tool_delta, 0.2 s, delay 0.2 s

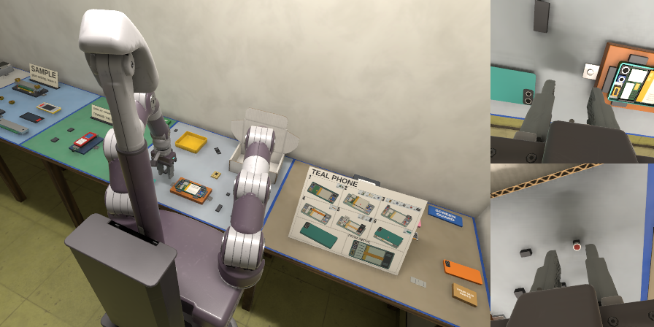R 118 963 933, 0 100 0, 92 0 -40, 31. L -279 939 955, 0 100 -1, 92 0 -40, 40. Base. Camera 1008, 5 67 74, 100 -8 0

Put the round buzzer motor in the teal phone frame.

R500502500500500500500 L500501500 B500500500
